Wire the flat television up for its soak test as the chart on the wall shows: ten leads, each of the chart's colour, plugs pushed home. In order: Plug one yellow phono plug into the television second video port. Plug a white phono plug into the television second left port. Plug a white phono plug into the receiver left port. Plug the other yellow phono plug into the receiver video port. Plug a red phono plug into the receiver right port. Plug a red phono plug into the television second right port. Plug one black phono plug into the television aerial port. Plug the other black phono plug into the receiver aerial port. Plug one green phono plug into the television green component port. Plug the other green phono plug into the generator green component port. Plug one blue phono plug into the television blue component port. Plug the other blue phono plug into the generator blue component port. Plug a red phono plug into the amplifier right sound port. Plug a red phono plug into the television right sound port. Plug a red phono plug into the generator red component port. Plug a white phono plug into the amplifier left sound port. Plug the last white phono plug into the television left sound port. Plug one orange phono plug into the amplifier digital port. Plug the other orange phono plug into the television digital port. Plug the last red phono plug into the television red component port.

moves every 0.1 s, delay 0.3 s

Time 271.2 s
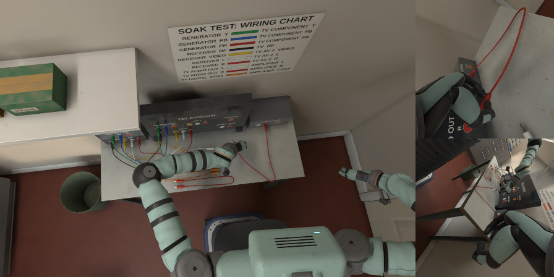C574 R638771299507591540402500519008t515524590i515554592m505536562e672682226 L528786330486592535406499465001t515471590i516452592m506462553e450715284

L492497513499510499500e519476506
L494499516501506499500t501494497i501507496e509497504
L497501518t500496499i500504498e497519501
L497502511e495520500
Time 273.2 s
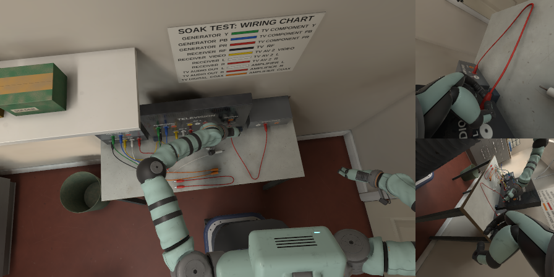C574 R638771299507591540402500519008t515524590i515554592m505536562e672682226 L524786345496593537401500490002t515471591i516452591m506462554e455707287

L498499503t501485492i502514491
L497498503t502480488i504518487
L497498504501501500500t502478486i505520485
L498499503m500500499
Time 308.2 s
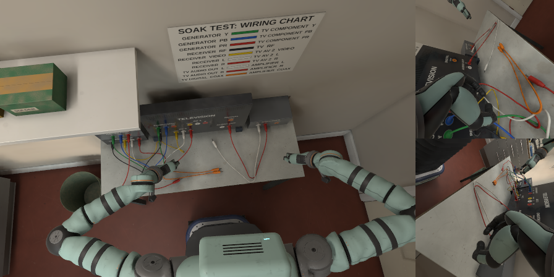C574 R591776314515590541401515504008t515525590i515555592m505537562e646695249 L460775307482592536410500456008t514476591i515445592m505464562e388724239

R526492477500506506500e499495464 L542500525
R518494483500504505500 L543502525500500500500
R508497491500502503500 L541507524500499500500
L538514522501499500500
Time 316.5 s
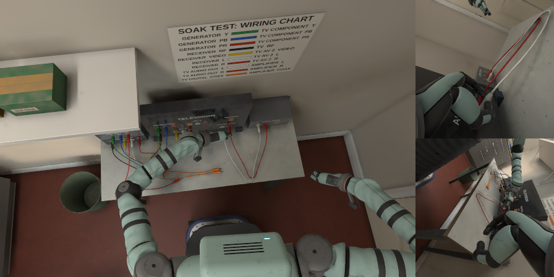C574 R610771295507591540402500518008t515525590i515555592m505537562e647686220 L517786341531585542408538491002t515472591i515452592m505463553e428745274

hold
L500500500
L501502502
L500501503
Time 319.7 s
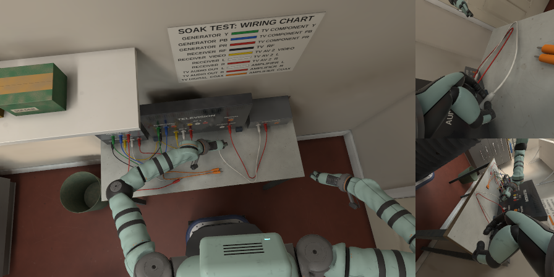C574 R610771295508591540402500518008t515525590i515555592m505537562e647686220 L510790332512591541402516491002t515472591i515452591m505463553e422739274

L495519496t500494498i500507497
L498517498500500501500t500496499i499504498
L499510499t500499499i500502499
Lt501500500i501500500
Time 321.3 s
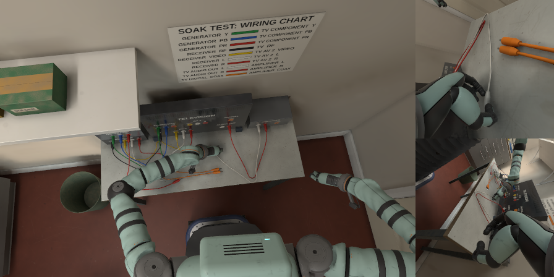C574 R610771295508591540402500518008t515525590i515555592m505537562e647686220 L504800329497591540400500491009t514476590i515446591m505463561e422740274

L499483497
hold
hold
hold
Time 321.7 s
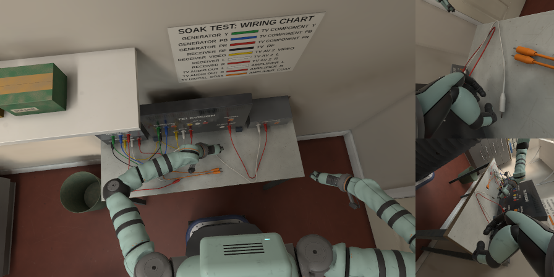C574 R610771295507591540402500518008t515525590i515555592m505537562e647686220 L504791328497591541400500491008t514476590i515446591m505463562e420735274

L500498498500497500500
L500498498500493500500
L500499499500490500500
L499499500500487500500
L499498500500485500500
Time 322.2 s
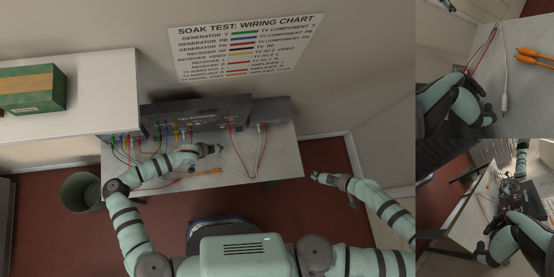C574 R610771295508591540402500518008t515525590i515555592m505537562e647686220 L504790328496591540401500489008t514476590i515446591m505463562e420735275

L500498500501485500500
L500499500501485500500
L499498500500484500500
L500498500500485500500
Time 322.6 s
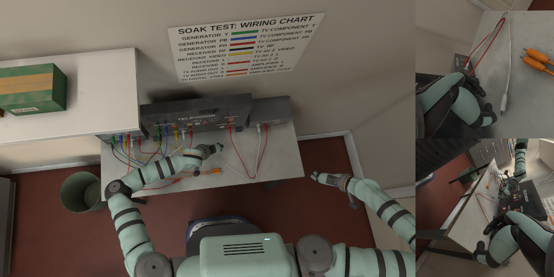C574 R610771295508591540402500518008t515525590i515555592m505537562e647686220 L504790328488592538404500471008t514476590i515446591m505463562e422738274

L500499499501487500500
L500498499501490500500
L499498500500493500500
L499499499500496501500
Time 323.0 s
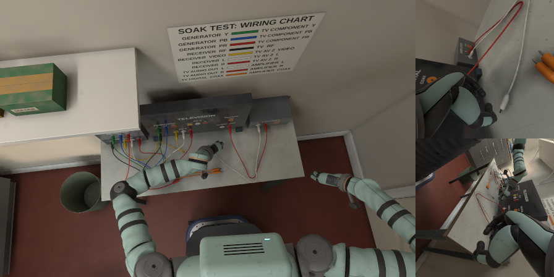C574 R610771295508591540402500518008t515525590i515555592m505537562e647686220 L504790329480592535414500449008t514476590i515446591m505463562e425743273

L499499499
hold
hold
L499507499500498499500
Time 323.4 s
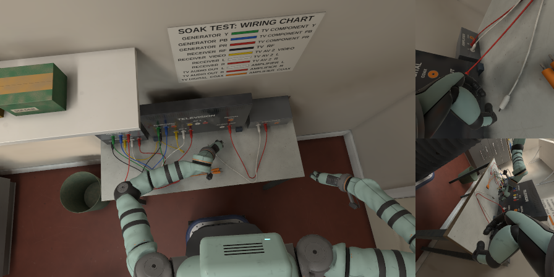C574 R610771295508591540402500518008t515525590i515555592m505537562e647686220 L504790329475591532420500439008t514476590i515446591m505463562e427745274

L499516498500495499500
L499519498500495500500
L499518499
L499516499501499500500
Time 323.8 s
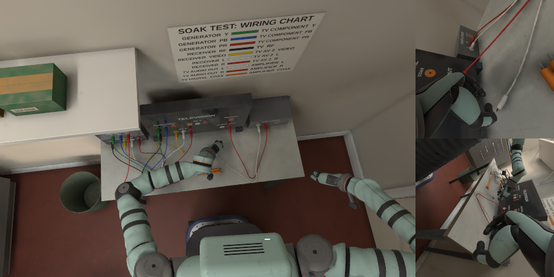C574 R610771295508591540402500518008t515525590i515555592m505537562e647686220 L503793329475592531422500437008t514476590i515446591m505463562e427746273

L499512498
L499507498
L500501499
hold
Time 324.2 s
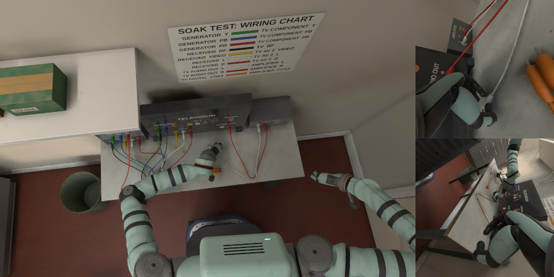C574 R610771295508591540402500518008t515525590i515555592m505537562e647686220 L503801329473591531424500434008t514476590i515446591m505463562e430752271

Lt501498501i500502501
Lt501496500i501504501
hold
Li501505500
Lt500498500i500505500
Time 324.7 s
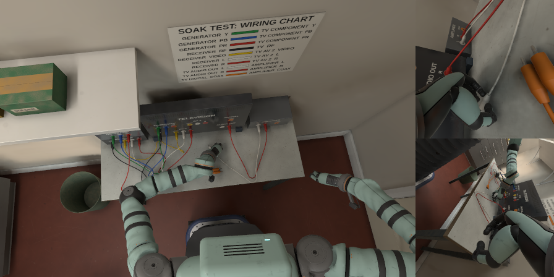C574 R610771295508591540402500518008t515525590i515555592m505537562e647686220 L503802329474591531424501434008t514475590i515447591m505463562e430753270

Lt500498500
Lt500501500i500501500
Lt501498498i501503498m500500498
Lt501495497i501506497m500500497
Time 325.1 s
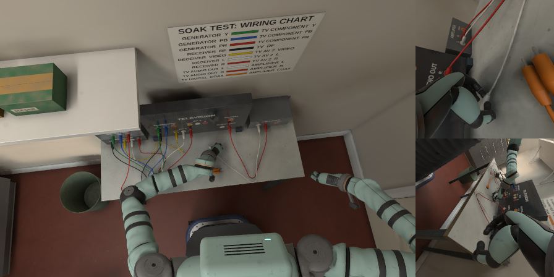C574 R610771295507591540402500518008t515525590i515555592m505537562e647686220 L504802329474591531424501434003t514472590i515450591m505463562e430753270

Lt501494497i501507497
L498499499t501493498i501507498m500500497
L498492499m500500497
L498484499t501493497i501507497e497490506
L499480499t501496498i501505498m500500497
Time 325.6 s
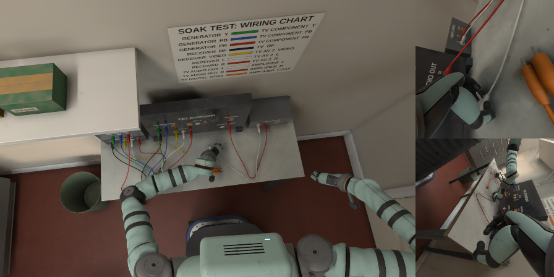C574 R610771295508591540402500518008t515525590i515555592m505537562e647686220 L504802329474591531424501434002t515471589i515451590m505463560e430753270

L499482499t500498499i500503499
L500488499m500500498
Lm500499498
hold
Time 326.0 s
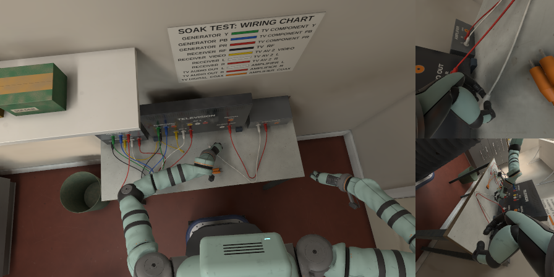C574 R610771295508591540402500518008t515525590i515555592m505537562e647686220 L503797329473591531424500435001t515471590i515451591m505463557e429750272

Lt501496499i501504498
L499498499
L501493500500503498500
L504488501501506496500
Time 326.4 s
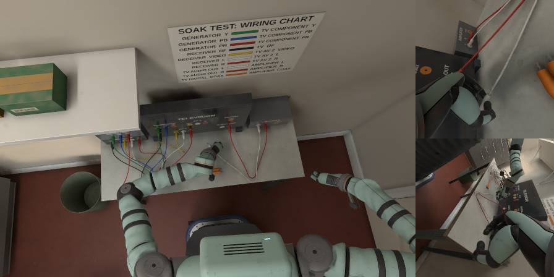C574 R610771295507591540402500518008t515525590i515555592m505537562e647686220 L503794329473591531424500435002t515472590i515451592m505462554e428748273

L506485502502509494500
L507485503503511493500
L506489503503513492500
L505493502502514492500
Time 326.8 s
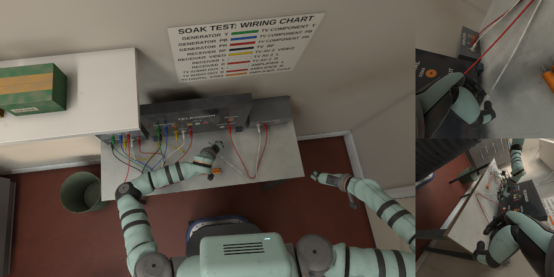C574 R610771295507591540402500518008t515525590i515555592m505537562e647686220 L505791329479592534420504440002t515472590i516451592m505462554e427747273

L505495502503514492500t500496498i501505498
L505495502503514491500t500495498i501506497
L504493501503514491500t500494498m500500499
L505491502503514491500t500493497i501507496
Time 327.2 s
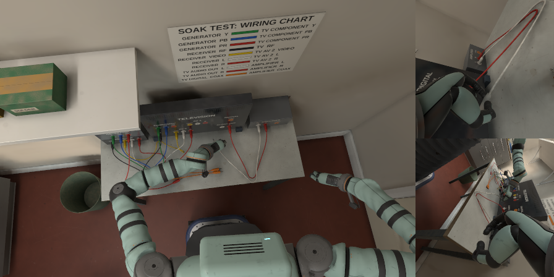C574 R610771295507591540402500518008t515525590i515555592m505537562e647686220 L509787331497592539411516457002t515472590i516452592m505462554e423744273

L507490502502514491500t501492497i501508496
L508489503502513492500t501492496
L508495509502509494500e512466518
L507502514502505496500e514499508
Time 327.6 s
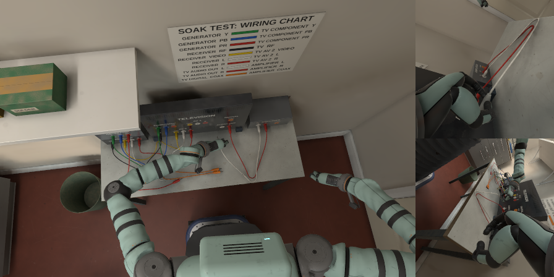C574 R610771295508591540402500518008t515525590i515555592m505537562e647686220 L512784332518589542407529478002t514471590i516452591m505462553e420738273

L505505515501503498500t501493497
L502505512t500494497i501507496
L499503506t501493497
Lt501492496i502508495
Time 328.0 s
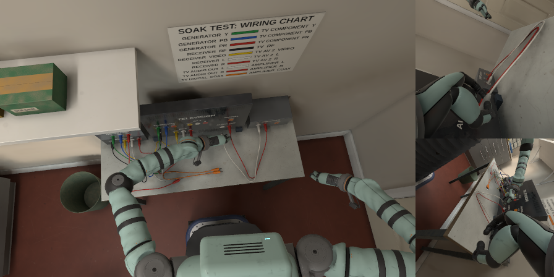C574 R610771295507591540402500518008t515525590i515555592m505537562e647686220 L516784338530586541408537490001t515471590i515452592m505462553e425733278

Lt501493497i502507496
Lt500496498i501505497
Lt500497499i500504498
Lm500500501
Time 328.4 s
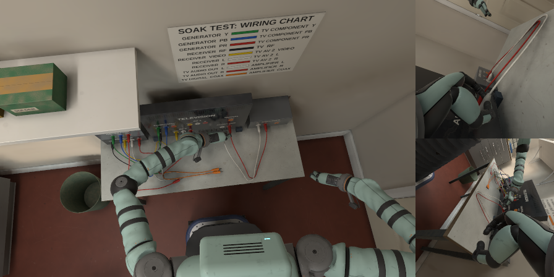C574 R610771295508591540402500518008t515525590i515555592m505537562e647686220 L516785340531586541408537490002t515471590i516452592m505462553e426736278

hold
L500499500
L501501503
L501500504501501500500
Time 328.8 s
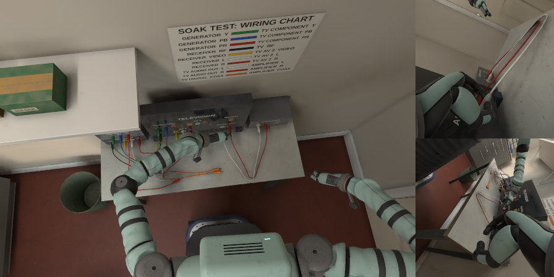C574 R610771295508591540402500518008t515525590i515555592m505537562e647686220 L516785340531586541408537490002t514472590i515452592m505462553e426736278

L500499504
L499499504
L498498504
L498498503
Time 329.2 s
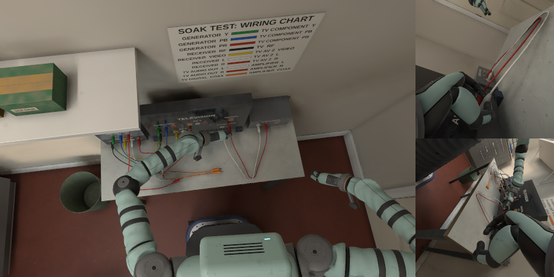C574 R610771295507591540402500518008t515525590i515555592m505537562e647686220 L517786342531586541408537491002t514472590i515452592m505462554e428738278

Lt500495498i501505497
Lt500494498i501506497
Lt500493497i501506496m500500499
Lt501492497i502507496
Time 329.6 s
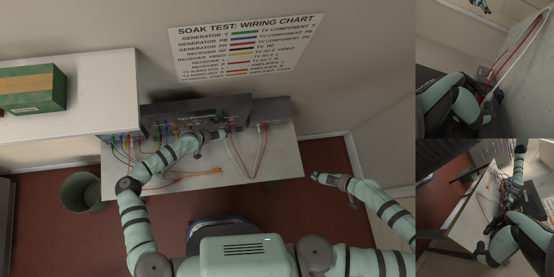C574 R610771295508591540402500518008t515525590i515555592m505537562e647686220 L517786344531586541408537492002t515472590i515452592m505462554e429740277

L499497498t501491496i502508495
L499497495
L499497493t500494497i500507496
L500497492t500496499i500504498
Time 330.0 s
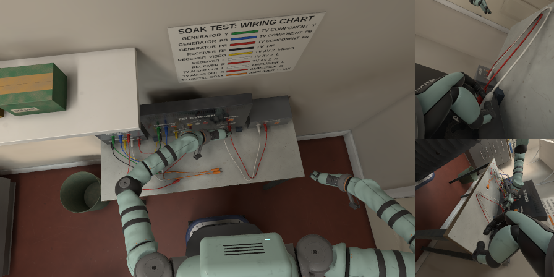C574 R610771295507591540402500518008t515525590i515555592m505537562e647686220 L517786344531586541408537491002t515472590i516452592m505462553e429740277

L500497494t500497499i500504498
Lm500500501
Lt500496498
hold
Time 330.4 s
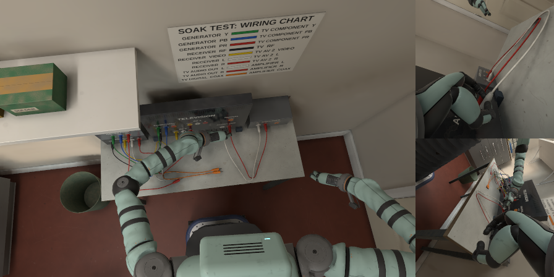C574 R610771295507591540402500518008t515525590i515555592m505537562e647686220 L517786341531586542408537491002t515472591i516452592m505462553e427738277

hold
L499499500
L499500502500499499500
L499500504
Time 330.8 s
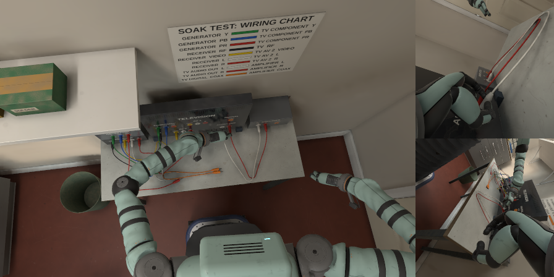C574 R610771295508591540402500518008t515525590i515555592m505537562e647686220 L517786341531586541408537491002t515472591i516452592m505462554e427738277

L499499504500500500500
L499499504
L499498504
L499498502
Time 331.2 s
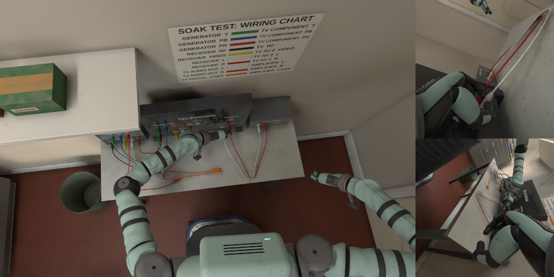C574 R610771295508591540402500518008t515525590i515555592m505537562e647686220 L516786343531586541408538491002t514472591i516452592m505462554e428739277

hold
Lt500495498i501505497
Lt500494498i501506497
Lt500493497i501507496m500500499
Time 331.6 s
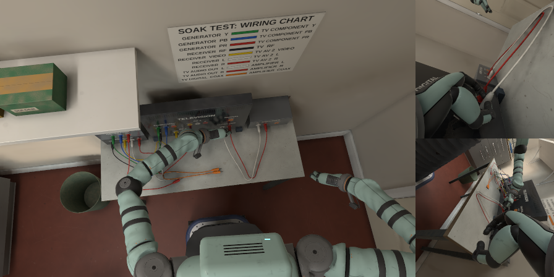C574 R610771295507591540402500518008t515525590i515555592m505537562e647686220 L516786344531586541408538491002t515472590i516452592m505462554e429740277

L498498500t501487493i502512492m500501500
L498496501t502480488i504518487
L497496502t503478486i505519485
L497497503501500500500i504520485m500499500
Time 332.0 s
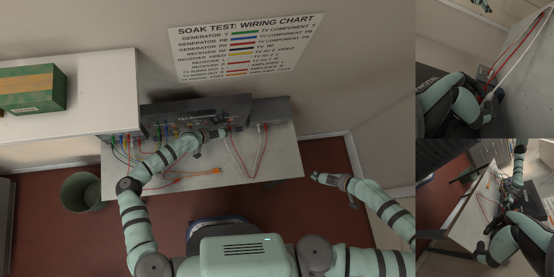C574 R610771295508591540402500518008t515525590i515555592m505537562e647686220 L516786344531586541408538491002t515472590i516452591m505462553e429740277

L497498503m500499499
L497498502501501500500
L497498503
L497499504502500500500
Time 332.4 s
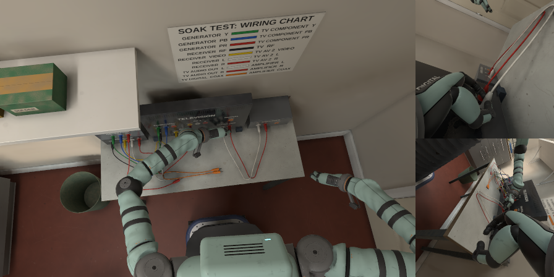C574 R610771295507591540402500518008t515525590i515555592m505537562e647686220 L516786345531585542408538491001t515471591i515452592m505463554e430740277

L497499505502500500500
L497499506501500500500
L497499506501500500500
L496499507502500500500
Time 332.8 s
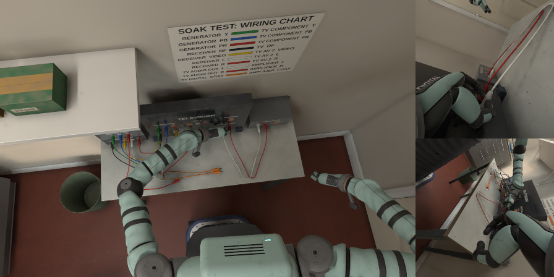C574 R610771295507591540402500518008t515525590i515555592m505537562e647686220 L516786346532585543408538493001t517471590i516452592m505462553e430742277

L496499508t499480487i504521483
L496498509501500500500
L496498508
Lt499481487i504521484
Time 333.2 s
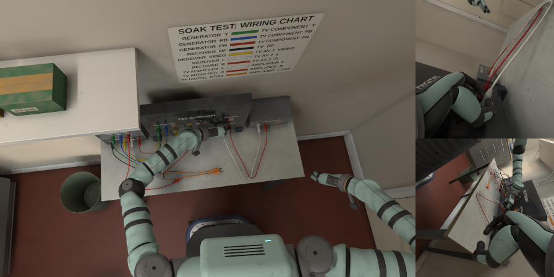C574 R610771295507591540402500518008t515525590i515555592m505537562e647686220 L516786347532584544407538495000t519469589i516451592m505462553e431743277

hold
hold
L497499501t499487493i502515491
L497499499t500497498i501504498
Lt500501500i500499500
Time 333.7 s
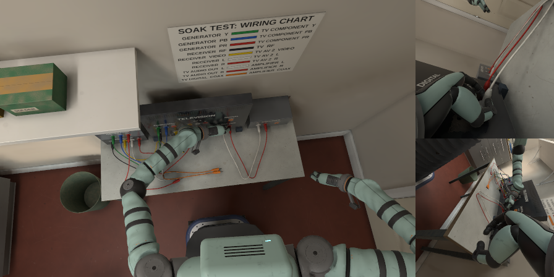C574 R610771295507591540402500518008t515525590i515555592m505537562e647686221 L516786348532584544407538496000t519469589i516451592m505462553e432744277

R498498499500501500500t499498500i499501500 L498497499t500502500
R495498501500504501500 L496491496t500503500i499499499
R492499503500507501500 L494484493t500503500i500499499
R494499502499505500500e502503502 L495488494t499505500i499495499m500501502
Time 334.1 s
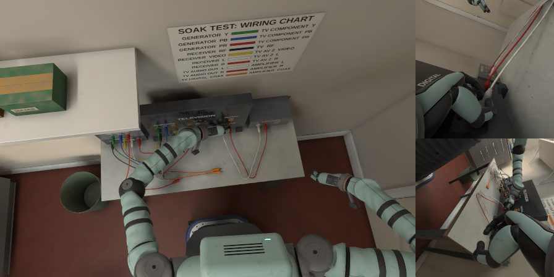C574 R610771295508591540402500519008t515525590i515555592m505537562e647686221 L515786348532584544407538495002t519470589i516449592m505462553e431743277

R497498500500502500500e503508497 L498494497t497504501m500501506
Re503509496 Li499497500m500502506
Re502510497 Lt497502501m500501506
R498499500499502500500e502508499 L499497496t498500500m500500505
